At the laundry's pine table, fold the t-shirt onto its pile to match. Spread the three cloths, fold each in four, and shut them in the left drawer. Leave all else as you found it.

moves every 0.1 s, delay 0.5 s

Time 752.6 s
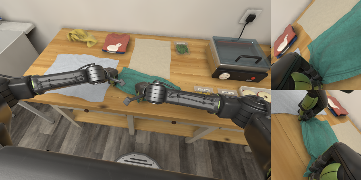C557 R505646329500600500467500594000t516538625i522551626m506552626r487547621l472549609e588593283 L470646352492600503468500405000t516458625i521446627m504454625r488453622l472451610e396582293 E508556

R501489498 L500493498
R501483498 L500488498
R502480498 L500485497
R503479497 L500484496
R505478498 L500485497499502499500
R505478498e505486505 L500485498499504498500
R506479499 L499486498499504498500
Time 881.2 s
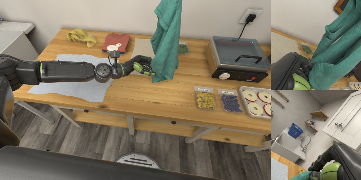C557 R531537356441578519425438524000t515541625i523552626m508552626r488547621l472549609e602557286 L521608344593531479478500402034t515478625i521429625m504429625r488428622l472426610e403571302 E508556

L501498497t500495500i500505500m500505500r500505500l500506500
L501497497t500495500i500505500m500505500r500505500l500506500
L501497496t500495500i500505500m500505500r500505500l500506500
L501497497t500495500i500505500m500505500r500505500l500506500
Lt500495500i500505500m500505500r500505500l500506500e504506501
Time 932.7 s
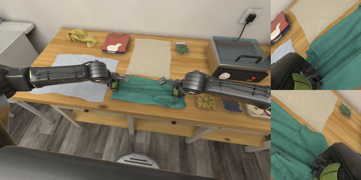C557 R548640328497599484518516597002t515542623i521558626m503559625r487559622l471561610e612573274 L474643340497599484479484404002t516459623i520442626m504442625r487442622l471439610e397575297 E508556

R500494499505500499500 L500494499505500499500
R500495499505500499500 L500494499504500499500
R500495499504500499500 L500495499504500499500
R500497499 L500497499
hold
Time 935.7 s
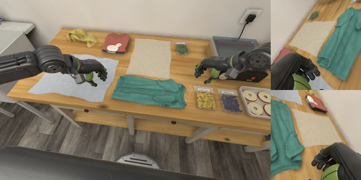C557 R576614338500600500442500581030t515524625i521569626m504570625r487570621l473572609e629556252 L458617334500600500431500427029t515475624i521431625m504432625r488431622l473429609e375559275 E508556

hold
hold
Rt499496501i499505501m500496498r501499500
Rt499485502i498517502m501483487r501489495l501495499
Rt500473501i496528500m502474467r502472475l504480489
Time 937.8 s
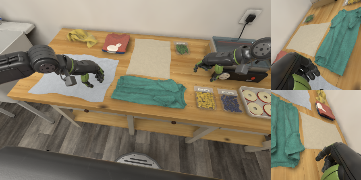C557 R577615343501600502427499568042t515508624i515586625m506544574r490540566l479539560e627556256 L456617332500600500426500432029t515475624i521431625m504432625r488431622l473429609e374558271 E508556

R482510508502490499500i499512501
R483511507502491499500
R484511506502491499500
R484511505503490499500
R484512505503491499500e481508521
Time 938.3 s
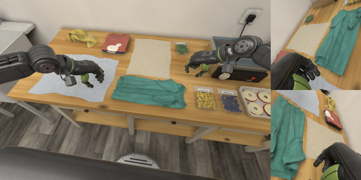C557 R567619349503600505416500555024t516520624i516575625m506544573r490540565l479539559e621560266 L456617332500600500426500432029t515475624i521431625m504432625r488431622l473429609e374558271 E508556

R483514505503492499500
R483515506503492499500
R484517504503493499500
R487518503503493499500
R491519501503493499500
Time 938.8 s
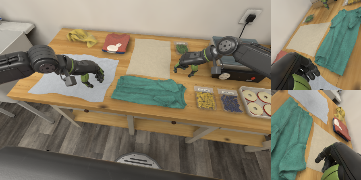C557 R558625354503599510408499539036t515512624i515582625m506544574r490540566l479539559e615564274 L456617332500600500426500432029t515475624i521431625m504432625r488431622l473429609e374558271 E508556

R495519500503495499500
R498520498
R500519498501499500500
R500517498
R500513498
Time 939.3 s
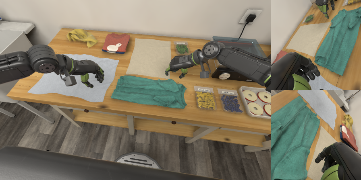C557 R550634357504599515403500525036t515512624i515582625m506544574r490540566l479539559e608568280 L456617332500600500426500432029t515475624i521431625m504432625r488431622l473429609e374558271 E508556

R500508498
R501504498
hold
hold
hold
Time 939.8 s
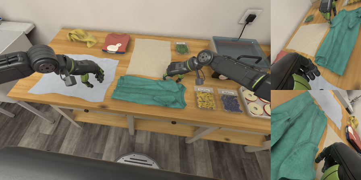C557 R549644358503598517402499522036t515512624i515582625m506544574r490540566l479539559e605575281 L456617332500600500426500432029t515475624i521431625m504432625r488431622l473429609e374558271 E508556

hold
hold
R501499498
Ri501499500
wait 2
R500500497t500505500i500495500
hold
R500501497t500505500i500495500
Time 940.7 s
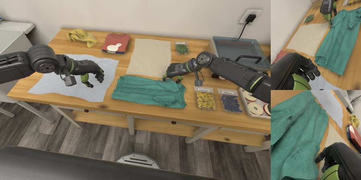C557 R550646358503598517402499522036t515512624i515582625m506544574r490540566l479539559e604576280 L456617332500600500426500432029t515475624i521431625m504432625r488431622l473429609e374558271 E508556

Rt500504500i500495500
R500500498t500504500i500495500
Rt500504500i500495500
Rt500504500i500495500
Rt500504500i500495500
Rt500504500i500495500
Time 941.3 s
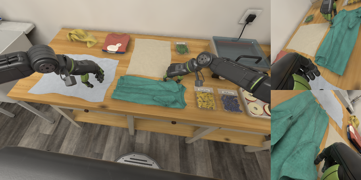C557 R550646357503598517402499522029t515516624i515577625m506544574r490540566l479539559e605576280 L456617332500600500426500432029t515475624i521431625m504432625r488431622l473429609e374558271 E508556

Rt500504500i500495500
Rt500504500i500495500
R500498498t499504500i500494500
R500496498501500500500t499504500i500494500
R500492497502500499500t499505500i500494500
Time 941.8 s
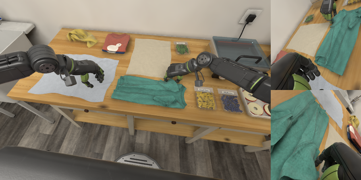C557 R550646357503598517402499522020t516522624i515571626m506544574r490540566l479539559e605576280 L456617332500600500426500432029t515475624i521431625m504432625r488431622l473429609e374558271 E508556

R499488497503500499500t500505500i501494500e499493503
R498485496504500499500t500505500i501494500
R498485494505500499500t500505500i501494500
R498486493505500499500t500505500i501494500
R498487493506500499500t500505500i501494499
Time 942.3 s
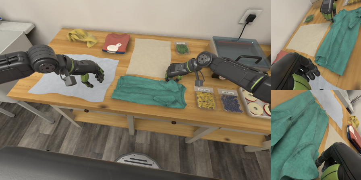C557 R550645357503598518402499522009t515529624i515562626m506544574r490540566l479539559e605575280 L456617332500600500426500432029t515475624i521431625m504432625r488431622l473429609e374558271 E508556

R497488491506500499500t500505500i501494498
R497489488506500498500t500506500i500494499
R497490486506500498500t500507500
R496491485506500499500t500509499
R496493484506500499500t502517494i503485495m500500499r500500499l500500499
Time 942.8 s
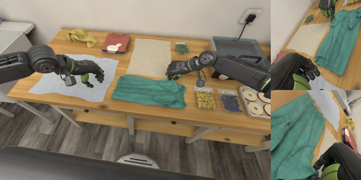C557 R549638356505597525402500522000t515536625i517554626m506544574r490540566l479539559e609571278 L456617332500600500426500432029t515475624i521431625m504432625r488431622l473429609e374558271 E508556

R496494485505500499500t504533484i506469484m500500497r500500497l500500497
R497496488503500499500t507546472i509457471l501500497e501496500
R497498491502500499500t506547471i508457470m500500497r500500497
R499499494m500500497r500500497l501501498
Rm500500497l501501498
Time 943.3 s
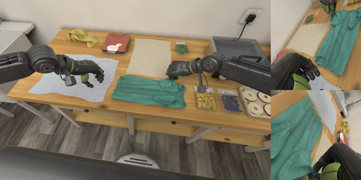C557 R547632351507593536402499521000t514538626i516553626m506544574r490540566l479539559e615567273 L456617332500600500426500432029t515475624i521431625m504432625r488431622l473429609e374558271 E508556

R500500498m500500497r500500497l500500498
Rm500500497l500500498
Rm500500497r500501497l500500498
Ri510456470m500500497l500501498
Rr500501498
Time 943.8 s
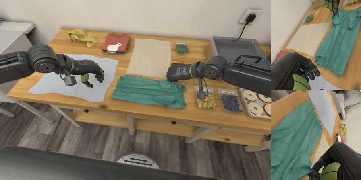C557 R546630346509591541402500521000t514540625i517552626m506544570r490540562l479539556e617565270 L456617332500600500426500432029t515475624i521431625m504432625r488431622l473429609e374558271 E508556

Rt508544473m500501498r500501498l500501499
Rl500501499
Rr499501499
Rr499502499
hold
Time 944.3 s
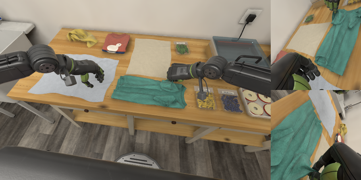C557 R546630346509591541402500521000t514541625i516553626m506544564r490541557l478541552e617565270 L456617332500600500426500432029t515475624i521431625m504432625r488431622l473429609e374558271 E508556

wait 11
R499500496
R498500494499500500500
R497500491497500501500
R497500489495500501500
R496501487494500501500
R496502487494500501500
R496503487494500502500
R496503487494500502500
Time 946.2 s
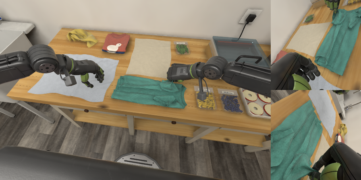C557 R546630346509591540402500521000t513541625i516553626m506545563r490543556l478542551e617565270 L456617332500600500426500432029t515475624i521431625m504432625r488431622l473429609e374558271 E508556

R496503488494500501500
R496504488493500501500
R496505488493500501500
R496506489494500501500
R496508490494500502500
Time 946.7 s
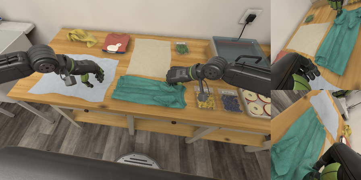C557 R544631340506595531402499521000t513541625i516553626m506545563r490543556l478542551e618565270 L456617332500600500426500432029t515475624i521431625m504432625r488431622l473429609e374558271 E508556

R497509490493500502500
R498509491494500501500
R498508493495500501500
R498506494
R499504496498500500500
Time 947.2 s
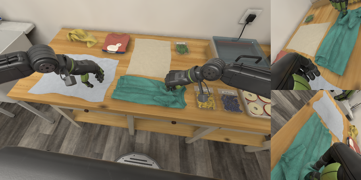C557 R542633334504598520402500521000t513541625i516553626m506545563r490543556l478542551e617566270 L456617332500600500426500432029t515475624i521431625m504432625r488431622l473429609e374558271 E508556

R499502497
hold
hold
hold
Rt507539477i509460474m500500501r500500501
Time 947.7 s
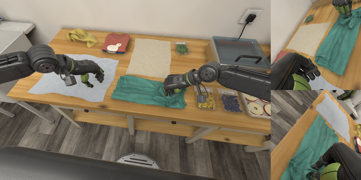C557 R541638330502600510402499521000t513541625i516553626m506545563r490543556l478542551e616568271 L456617332500600500426500432029t515475624i521431625m504432625r488431622l473429609e374558271 E508556

Rt504519490i504480489m500499505r500499502l501499503
Rt502493499i500506499m500501507r500498505l501498507
Rt502483500i499516499m500499509r500498508l500498505
Rt502481501i498518500
Rt500487501m500499504r500499505l500500502
Rt500496500i500503500r500500502
Ri500499500r500500501
